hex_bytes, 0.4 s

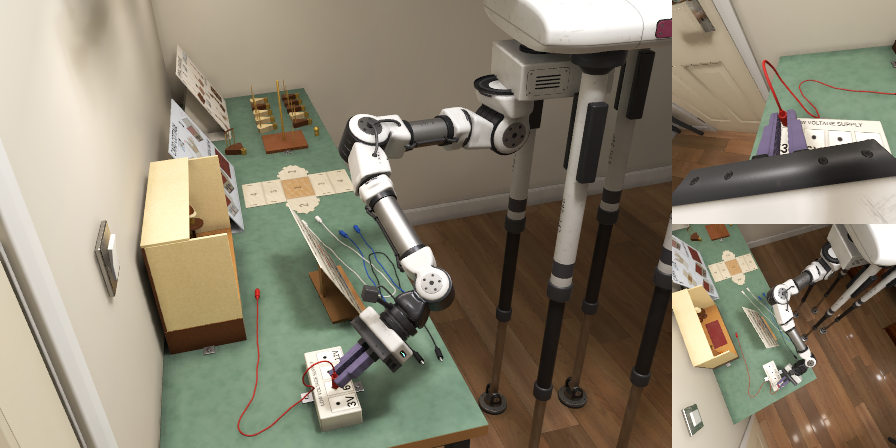R -43 761 752, -78 48 -40, -46 -1 89, 11. Base. Camera 1680, -3 52 86, 100 7 0

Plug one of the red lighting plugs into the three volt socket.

6E97FC87A7E185F808FFF800800800
